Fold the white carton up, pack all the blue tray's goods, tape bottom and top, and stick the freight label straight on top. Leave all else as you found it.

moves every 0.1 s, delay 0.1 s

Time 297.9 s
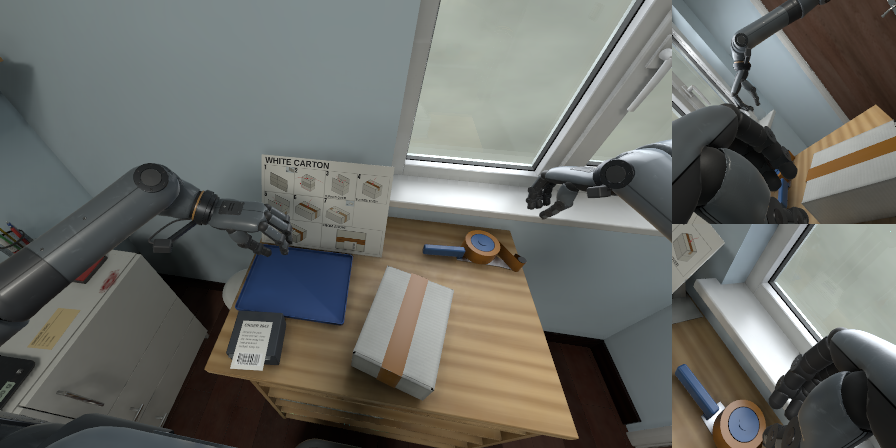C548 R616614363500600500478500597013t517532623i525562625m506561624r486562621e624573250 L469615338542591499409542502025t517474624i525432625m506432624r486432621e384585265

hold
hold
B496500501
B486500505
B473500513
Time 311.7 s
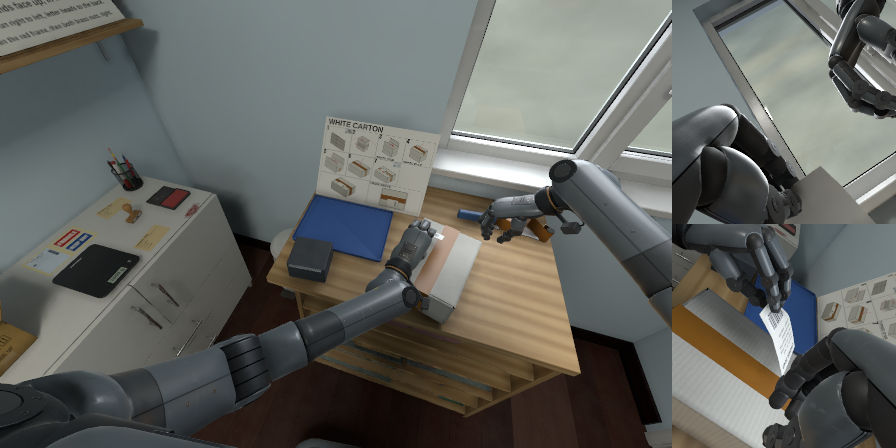C548 R602641365505600496417507556013t517532623i525562625m506561624r486562621e611582269 L562646373551542575477591465000t517460623i524448625m506448625r487453620e463616280

L499509497e500497505
R499500501 L498512496e499496507
R493502505 L496514495e500498504
R485505510 L495514494e499501499
R473510520 L495513493e499502497
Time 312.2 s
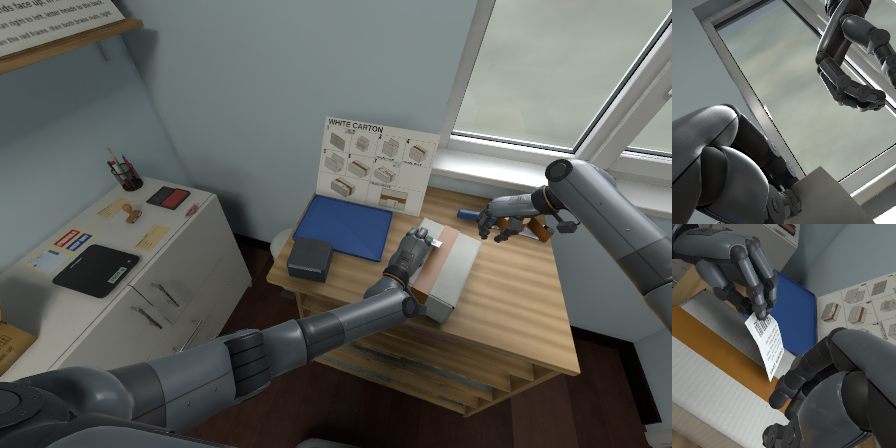C548 R599643367505600496417506556013t517532623i525562625m506561624r486562621e609582271 L561652370551542575477591465000t517460623i524448625m506448625r487453620e463615282

R462515529 L494513493e499502497
R455517534 L494513493e500501497
R455518533 L495514494e502501498
R462520524 L496514494e504500499
R472522512 L497513495e505498502
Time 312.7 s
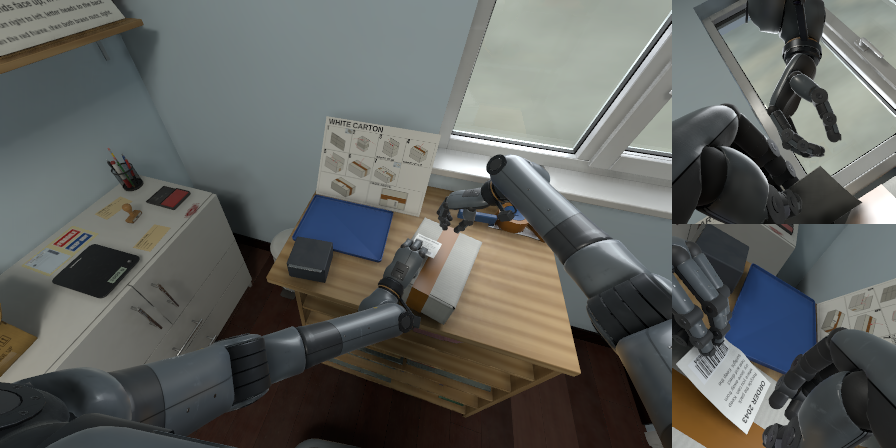C548 R578652382505600496417507556013t517532623i525562625m506561624r486562621e590582287 L559660366551542575477591465000t517460623i524448625m506448625r487453620e464616280

R483524500 L499511496e505496504
R491523494501499500500 L500507497e505497504
R496520494 L500504498e503498502
R498516497500500500500
R499514499 L500500500
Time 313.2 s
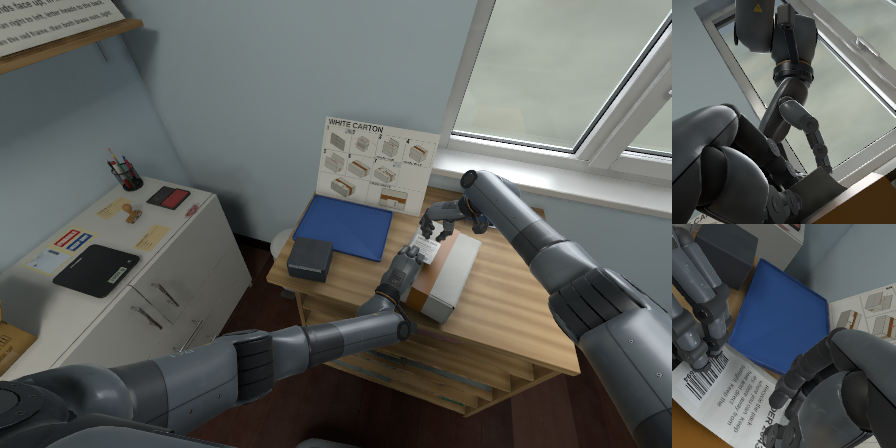C548 R572663381506600496417507555013t517532623i525562625m506561624r486562621e584586289 L558663366551542575477591465000t517460623i524448625m506448625r487453620e466614282

R499512500
R500508500
R500505500
hold
hold
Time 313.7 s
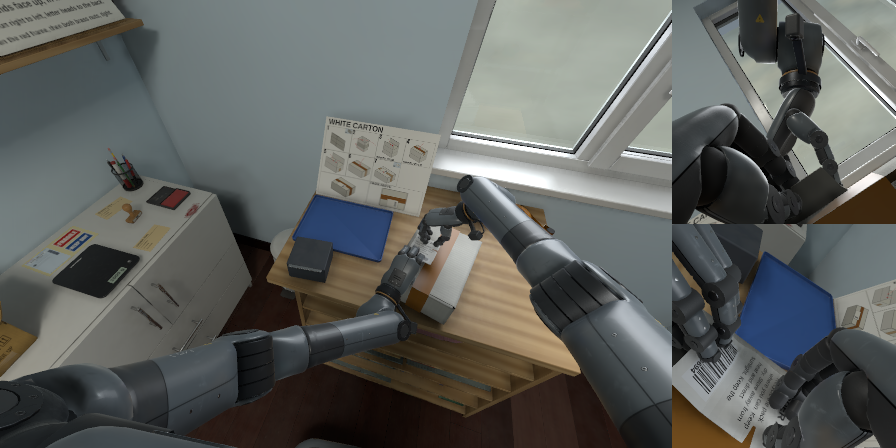C548 R572667381505600496417507555013t517532623i525561624m506561624r486562621e579585292 L558663366551542575477591465000t517460623i524448625m506448625r487453620e466614282

L500500500
hold
hold
hold
R501502500 L500501500
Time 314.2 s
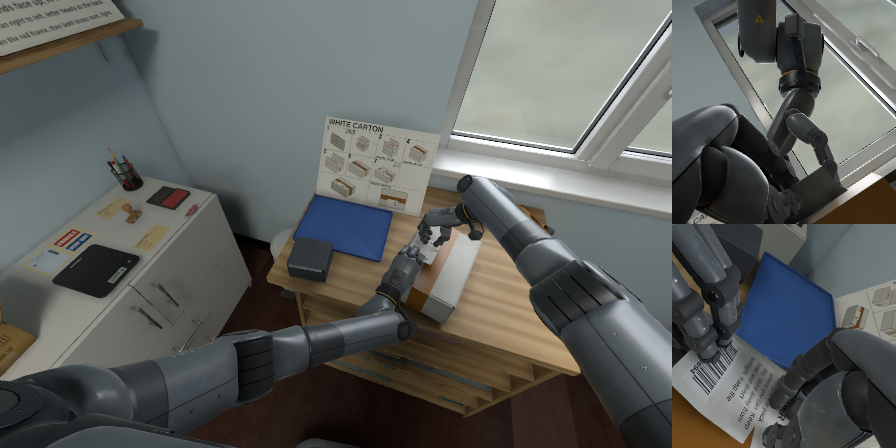C548 R572667381505600496417507555013t517532623i525561624m506561624r486562621e579585292 L558663366551542575477591465000t517460623i524448625m506448625r487453620e466614282

R501503500 Le500497505
R501502500 L500501501
R501497500 L501501502
R500492499 L501502501e502497504
R497486494 Le501496506
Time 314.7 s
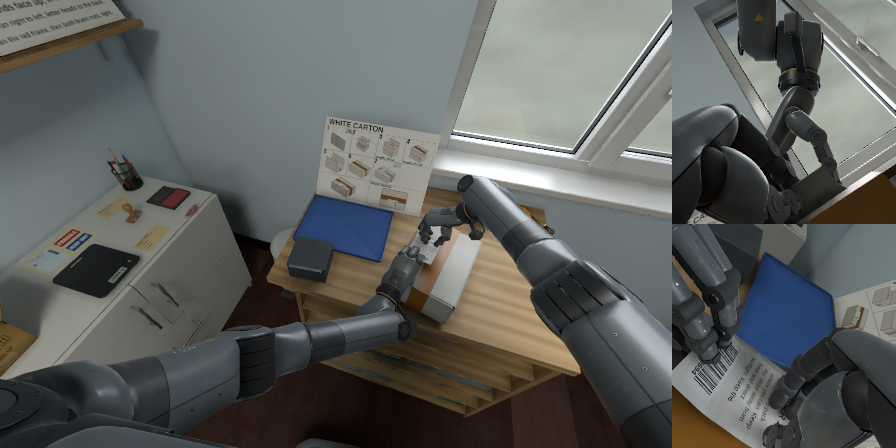C548 R572665381506600496417507555013t517532623i525562625m506561624r486562621e582586290 L558664366551542575477591465000t517460623i524448625m506448625r487453620e467613283

R493486489 L500501501
R492495488
R493504491 L501501500e502497504
R496511496 Le501496506
R499514499
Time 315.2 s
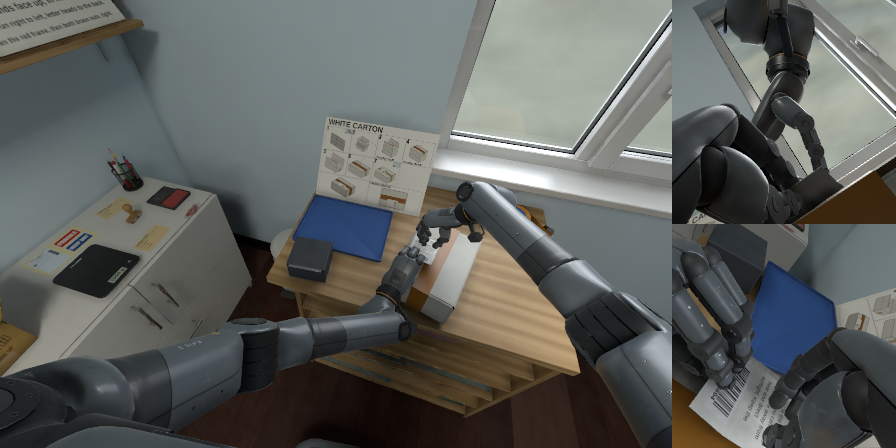C548 R569665377506600496417507555013t517532623i525562625m506561624r486562621e590591283 L558664366551542575477591465000t517461623i524448625m506449625r487452620e468611286

R500512501 L500501501
R500508500
hold
Lt501491497i500504498m500503498
R501506499 L500499501t500497499i500501499m500501499r500501500
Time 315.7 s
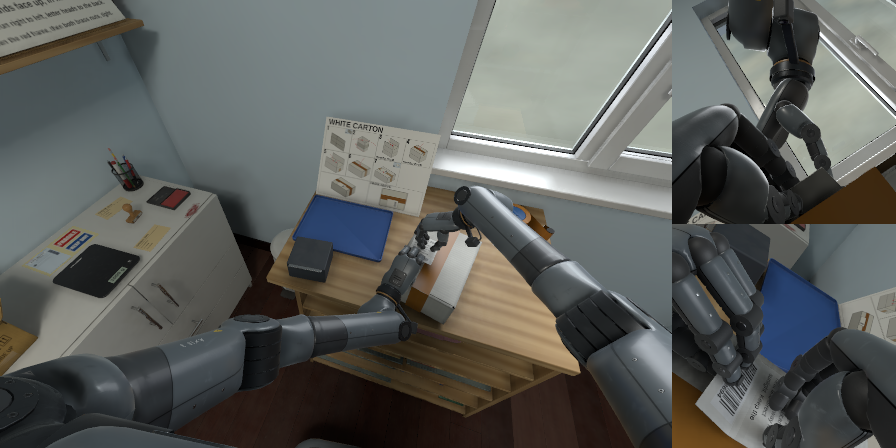C548 R569667377505600496417506555012t517532623i525560624m506561624r486562621e588591284 L559664366551542575476591465000t517461623i524448624m506449624r487451621e468611286

Ri500503501 L500498501t500501500i500499500m500499500r500499500
L500497500t500501500i500498500m500498500
R502506499 L499497500t500501499i500498500m500497500r500498500
Ri500504502 L499496500t500501499i500497500m500497500r500497500
R502506499i500505502 L499496500t500503499i501493500m500493500r499492500
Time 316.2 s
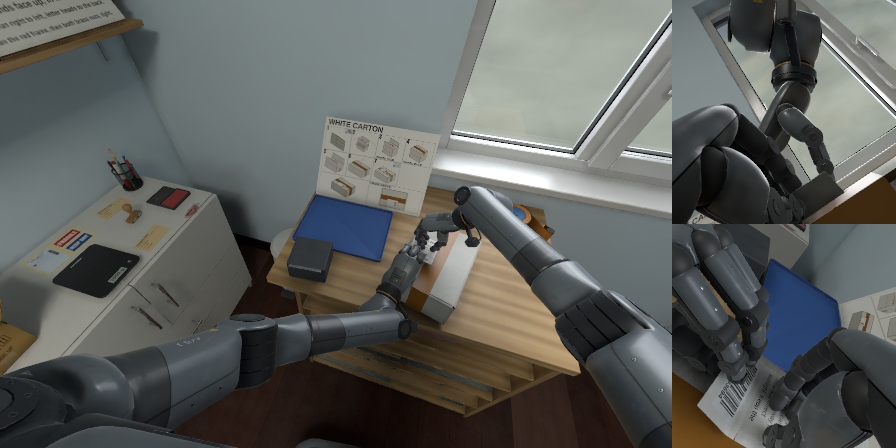C548 R569667377505600496417506555012t517532623i525559624m506561624r486562621e588591284 L559663367551542575477591465006t518468624i524446624m506445624r487448621e466611287

L500496500t499509499i501487500m500488500r499485501
R502507499i501506502 L500497499t499509499m500489500r499488500
L499497499t499508499r499491500
Ri501507502 L499498499i500497501
hold
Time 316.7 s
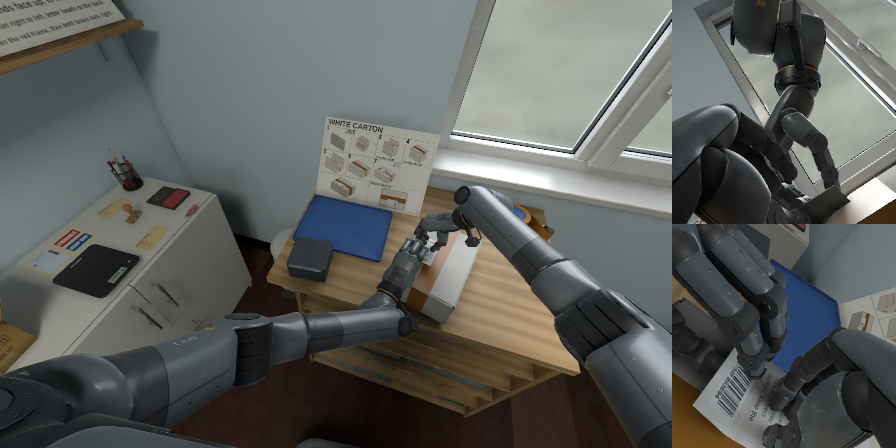C548 R569667377504600496417506555012t517532623i525559624m506561624r486562621e588591284 L559661367551542575477591465029t517479623i525433624m506434624r486434621e464611287

Ri501508502 L499500499t499500499
L499499499
Ri501508502 L498498498t499498500
L498496497t499497500
Ri501509502 L497493496t499495500
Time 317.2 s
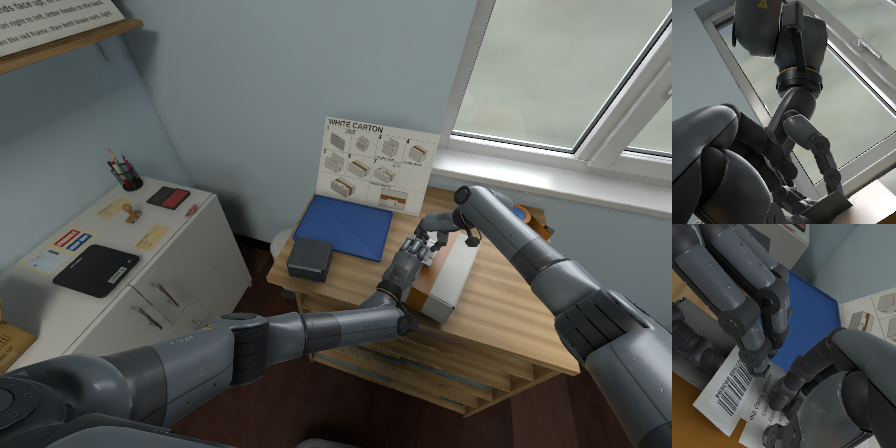C548 R569667377504600496417506555013t517532623i525560624m506561624r486562621e587591284 L558660366551542575477591465031t517481624i525433625m506433624r486433621e462612287

L496490495t499494499e482502503
Ri501509502 L495489493t500493499e480502503
L495487491t500491499
R502507499 L494486489t500490498
L490484486t501487498
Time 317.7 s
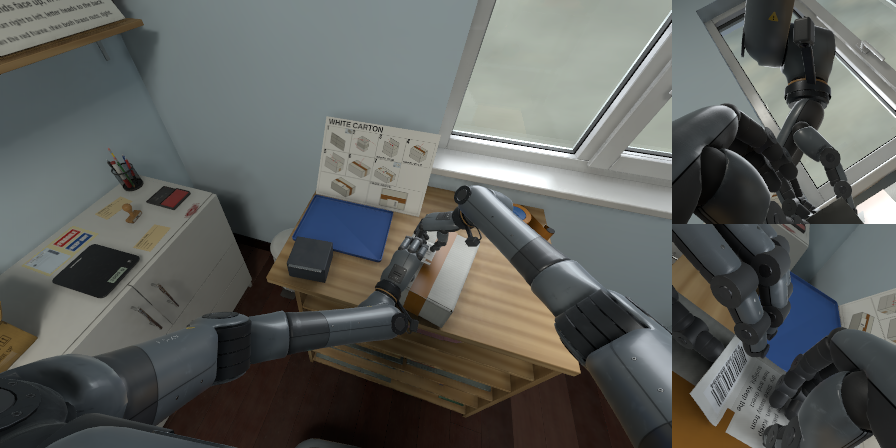C548 R568667377504600496417506555014t517532623i525563625m506561624r486562621e588591284 L556655363551542576477591465030t515479624i525433625m506433624r486433621e454613288

L484483485499501501500t501490498
Ri500505501 L472484490498504502500t501498500
Ri500503501 L461483495497507502500t500502501e442490503
L453482498496509502500e438481505
Ri500502501 L452483499496510503500t500502501e440475504
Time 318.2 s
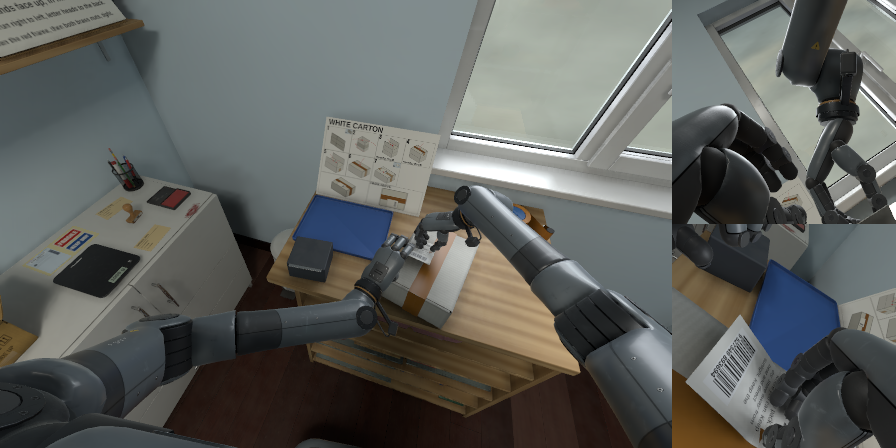C548 R569667377504600497417506555015t517532623i525564625m506561624r486562621e588591284 L539645357555546569471589464023t516473623i525433625m506433624r486433621e427610288

L463487500497508502500e456478502
Ri500502501 L477492501498505501500
L490497502
hold
hold
